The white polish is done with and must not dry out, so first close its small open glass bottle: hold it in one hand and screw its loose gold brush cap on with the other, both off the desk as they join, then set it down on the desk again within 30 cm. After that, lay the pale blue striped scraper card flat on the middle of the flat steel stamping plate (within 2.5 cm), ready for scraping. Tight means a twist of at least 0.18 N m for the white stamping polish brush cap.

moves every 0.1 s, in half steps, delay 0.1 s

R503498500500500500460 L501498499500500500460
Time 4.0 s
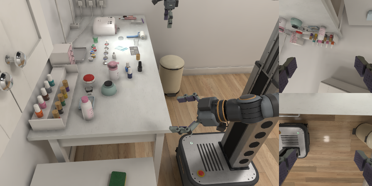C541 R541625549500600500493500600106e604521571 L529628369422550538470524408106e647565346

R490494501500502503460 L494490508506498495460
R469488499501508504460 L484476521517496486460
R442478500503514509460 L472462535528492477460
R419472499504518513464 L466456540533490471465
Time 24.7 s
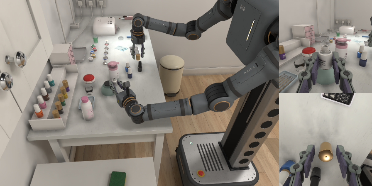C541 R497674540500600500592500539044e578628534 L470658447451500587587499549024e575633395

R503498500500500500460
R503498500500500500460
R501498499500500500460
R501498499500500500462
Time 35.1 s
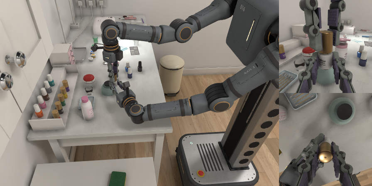C541 R469646447500600501557499582025e547600471 L470658446451500587587499549024e576633395

R504500502500646500500
R504500502500646500500
R504500502500646500500
R504500502500646500500
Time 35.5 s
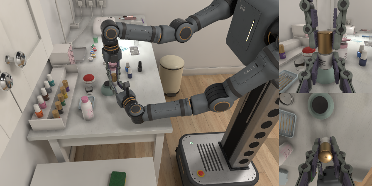C541 R469646447500600501599500515025e546600472 L470658446451500587587499549024e576633395

R506500500499646501500
R506502500499646501500
R507502502499642501500
R504500502500606500500
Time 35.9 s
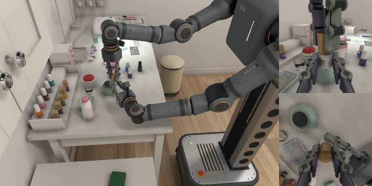C541 R469646447500600501579500439025e547601472 L470658446451500587587499549024e576633395

R504500502500562500500
hold
hold
hold
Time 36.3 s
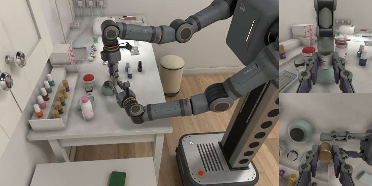C541 R469646447500600501551501414025e547600472 L470658446451500587587499549024e576633395

hold
R504500502499500499510
hold
hold
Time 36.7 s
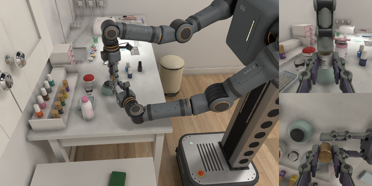C541 R469647447500600501551500414028e546600472 L470658446451500587587499549024e576633395

hold
R504498502500478500500
R506498500500436500500
R506498500500394500500
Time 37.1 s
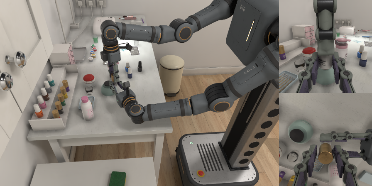C541 R469647447501600500555500417035e546600472 L470658446451499587587499549024e576633395

R504498499500366500500
R503496500500356500500
R503496500500352500500
R504496502499352499500
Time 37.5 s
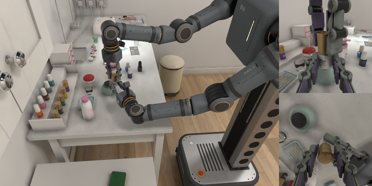C541 R469647447501600501596500473035e546600472 L470658446451499587587499549024e576633395

R504498502499352499500
R504498502499352499500
R504498502500352500500
R504498502500352500500
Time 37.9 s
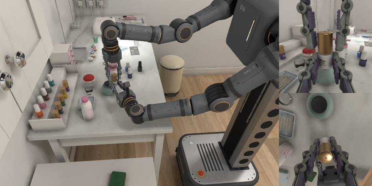C541 R469647447501600500586499552035e546600472 L470658446451499587587499549024e576633395

R504498502500352500500
R504498502501352499500
R504498502501352499500
R504498502500352497500
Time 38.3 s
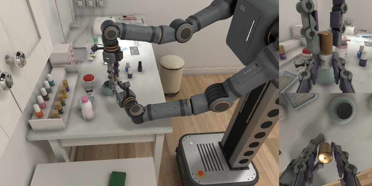C541 R469647447500600501520499598035e546600471 L470658446451499587587499549024e576633395

R503498500499352499500
R503498500499352499500
R504498502500352500500
R504498502500352500500
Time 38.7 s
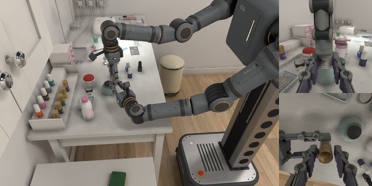C541 R469647447501600501442499582035e546600472 L470658446451499587587499549024e576633395

R504496502500352500500
R504496502499352499500
R504496502499352499500
R504498502500374500500
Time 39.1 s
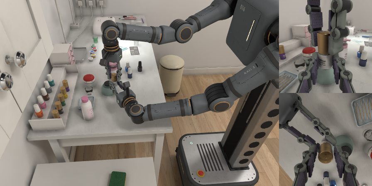C541 R469647447500600501401500513035e547600472 L470658446451499587587499549024e576633395

R503498500500416500500
hold
hold
R504496502500496500465
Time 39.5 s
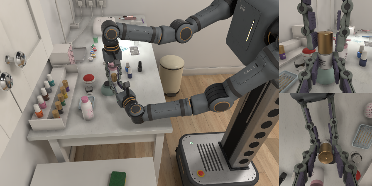C541 R469647447500600501405500468035e547600471 L470658446451499587587499549024e576633395

hold
R504498502
hold
hold
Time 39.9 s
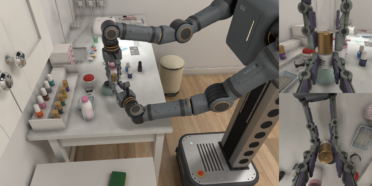C541 R469647447500600501406500467026e547600472 L470658446451499587587499549024e576633395

hold
hold
hold
R504498502500518500500
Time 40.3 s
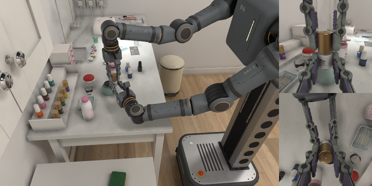C541 R469647447500600501406500467025e547600472 L470658446451499587587499549024e576633395

R504498502501554501500
R504498502501590501500
R504498502501614501500
R504498502501622501500
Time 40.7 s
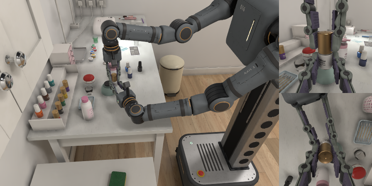C541 R469647447500600501400500496025e547600471 L470658446451499587587499549024e576633395

R504498502501626501500
R504498502501626501500
R504498502500626500500
R504500502500626500500
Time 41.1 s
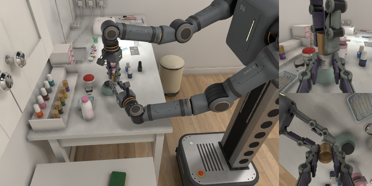C541 R469647447500600501421499561025e547600471 L470658446451499587587499549024e575633395

R504500502500626500500
R504500502500618500500
R504498502500604500500
R504498502500590500500
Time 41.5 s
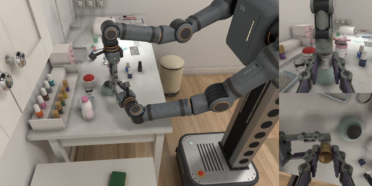C541 R469647447500600501477499597025e546600472 L470658446451500587587499549024e576633395

R504498502501582499500
R504498502501568499500
R504498502501544499500
hold
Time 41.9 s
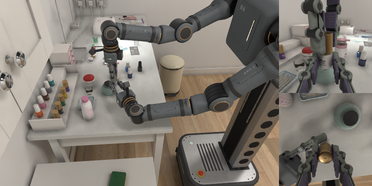C541 R469647447501600501519499598025e546600472 L470658446452500588588499548024e575632395

hold
R504498502500504500500
hold
hold
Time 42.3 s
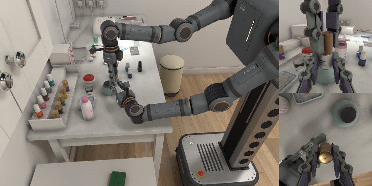C541 R469647447501600501525499597025e546600472 L470658446452500588588499548024e575632395

L503496500499498501532
hold
hold
L504498502
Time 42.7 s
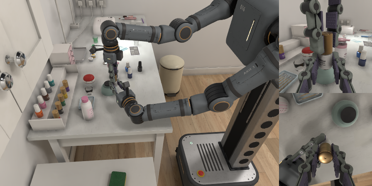C541 R469647447501600501525499597025e546599472 L470657446452500588588499548031e575633395

hold
hold
L504498499
L513498482
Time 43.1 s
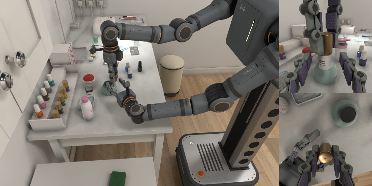C541 R469647447501600501526499597025e546599472 L470658447451500587587499549056e576633395

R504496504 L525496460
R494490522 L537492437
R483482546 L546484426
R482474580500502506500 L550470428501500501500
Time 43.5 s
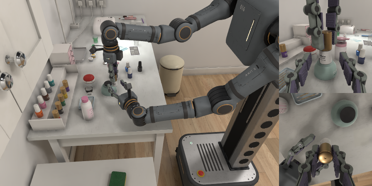C541 R469647449501600501526499597025e545599473 L473657440451500587587499549056e582637392

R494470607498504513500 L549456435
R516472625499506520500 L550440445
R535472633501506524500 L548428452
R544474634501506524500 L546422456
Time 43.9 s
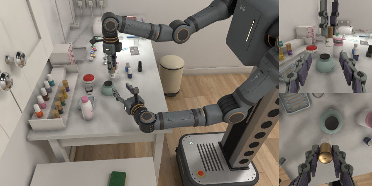C541 R467642465494600500528502596026e549611481 L481651429451500587587500549056e591641386

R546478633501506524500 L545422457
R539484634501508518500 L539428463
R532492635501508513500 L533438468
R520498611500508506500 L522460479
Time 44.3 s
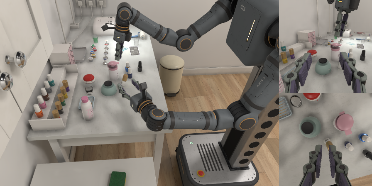C541 R474639486480598500531506595001e556623494 L488639422451500587587500549056e597643380

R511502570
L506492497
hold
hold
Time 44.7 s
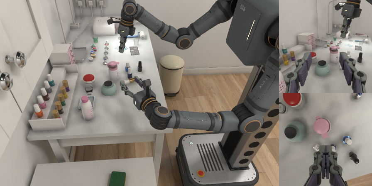C541 R475640498479598500533507594000e558625502 L490635421451500587587500549056e599643378

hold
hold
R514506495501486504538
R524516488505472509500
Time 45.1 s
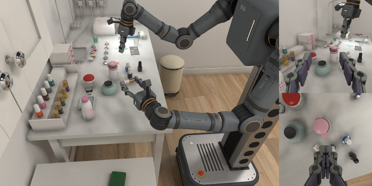C541 R475639498479598500533507594000e558625502 L490635421451500587587500549056e599643378

R533524483507460513500
R539526480507454513500
R539528480508452512500
R540528478508452512500
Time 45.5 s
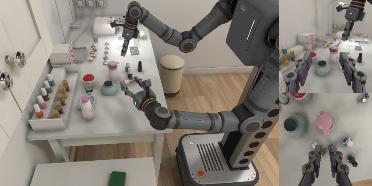C541 R480643495473596499512505599029e566632501 L490635420451499587587500549056e599643378

R539528480510452513500
R540528478508452514500
R539530480508452514500
R539532480507452513500
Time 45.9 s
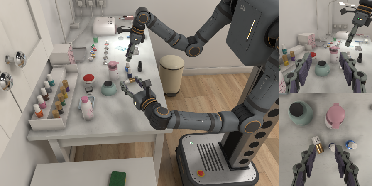C541 R486648492466594495485500599038e575638501 L490635420451499587587500549056e598643378

R535540478507454513500
R529548478507454513500
R512566478507462510500
R496578479504472507500
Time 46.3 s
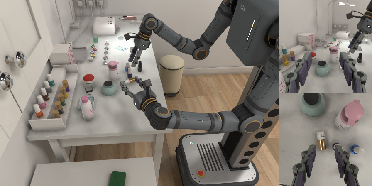C541 R491655488462592489460494592038e585642501 L490635420451499587587500549056e598643378

R485578484
R481566488
R486542494
R493522496501500501500
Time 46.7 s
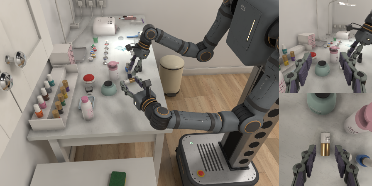C541 R489667486461591487452492587038e587643499 L490635420451500587587500549056e598643378

R499506499
hold
hold
hold
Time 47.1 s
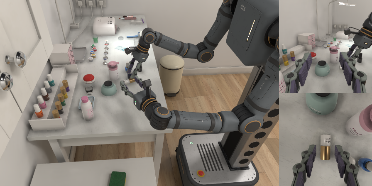C541 R488669485460591488452491587038e588643499 L490635420451499587587500549056e598643378

hold
R500496500
hold
R499496499
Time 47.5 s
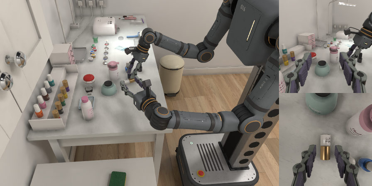C541 R488669485460591488452491587038e587643499 L490635420451499587587500549056e598643378

R500498500
hold
hold
R497514497
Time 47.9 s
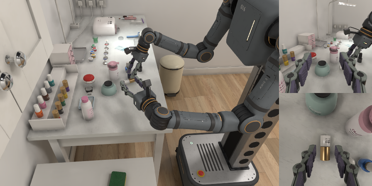C541 R488669485460591488452491587038e587643499 L490635420451499587587500549056e598643378

R493528493
R488540490
R488538490
R487534493
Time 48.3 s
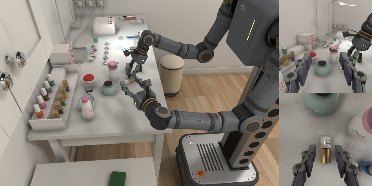C541 R486673484461591488452491587038e587643497 L490635420451500587587500549056e598643378

R490530495
R492528497
R492526497
R493518498
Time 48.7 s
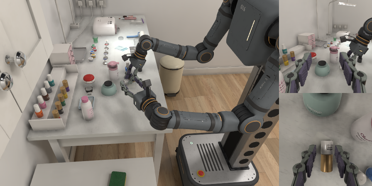C541 R484679483461591488452491587038e586643496 L490635420451500587587500549056e598643378

hold
hold
hold
R501498499500500500462
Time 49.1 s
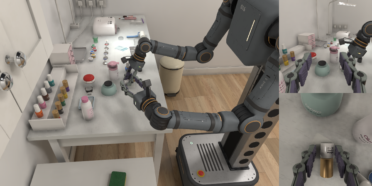C541 R483681483460591488452491587038e586643496 L490635420451499587587500549056e598643378

hold
hold
hold
R501498501
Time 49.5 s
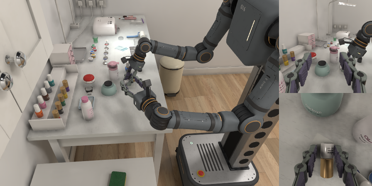C541 R483681483461591488452491587025e586643496 L490635420451499587587500549056e598643378

hold
hold
hold
R503474497
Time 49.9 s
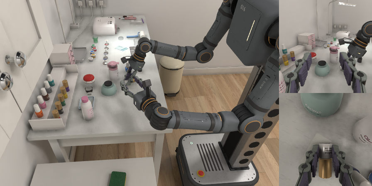C541 R483681483461591488452491587024e586643496 L490635420451499587587500549056e598643378

R503448494496504498500
R502430493489512494500
R502428496481522488500
R500436500474530484500
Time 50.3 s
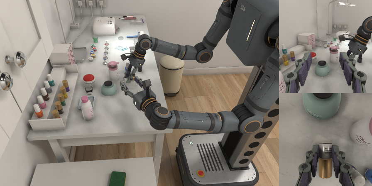C541 R483673482461591486455495589024e583642497 L490635420451499587587500549056e598643378

R500442503469534482500
R500448503468536481500
R501450504468536481500
R501454507468536481500
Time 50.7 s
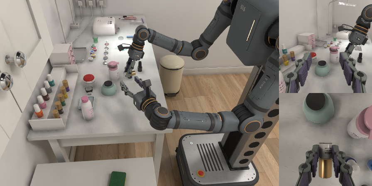C541 R483665482467592478473513595024e578639502 L490635421451499587587500549056e598643378

R503458511468536481500
R501464516468536484500
R501468521468536484500
R501474527468536484500
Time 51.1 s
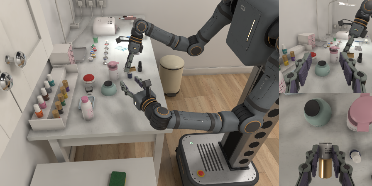C541 R483658484471590468495532595024e575637509 L490635420451499587587500549056e599643378

R501476533468536481500
R502482537468536481500
R500484541468536481500
R502488542468538481500
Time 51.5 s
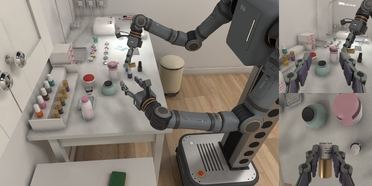C541 R483655489473587458518547586024e575634520 L490635421451500587587500549056e599643378

R500488544468538481500
R500488544469538482500
R500488544469536482500
R500490544468536484500
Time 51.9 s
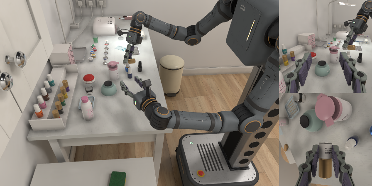C541 R482653496472581449540558571024e577631529 L490635421451500587587500549056e598643378

R500490544468536484500
R499492545467536482500
R496494545468536481500
R494498547468536481500
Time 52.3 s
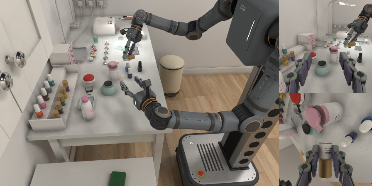C541 R482652504468574441558564549024e580627538 L490635421451500587587500549056e598643378

R493500545469538482500
R492500546469538482500
R490502548469538482500
R489504546469536482500
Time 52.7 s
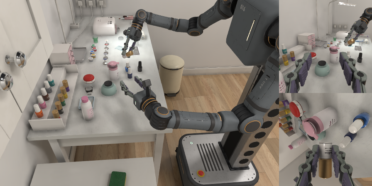C541 R480652511463567435573564524024e582624543 L490635421451500587587500549056e598643378

R487508548469536482500
R487508548469538482500
R487508548469538482500
R487508548469538482500
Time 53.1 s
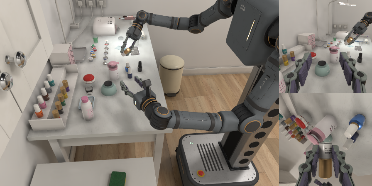C541 R478654519456559433582557498024e584623546 L490635421451500587587500549056e598643378

R487508548469536482500
R486510546469536482500
R486510546469536482500
R486514543469538482500
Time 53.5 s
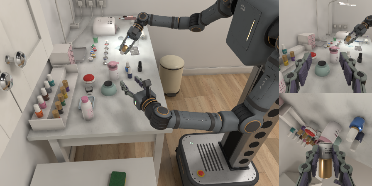C541 R476656527448552432584546472024e585622547 L490635421451500587587500549056e598643378

R488520539469538482500
R489528532468538481500
R491534525468538481500
R491542517469538482500
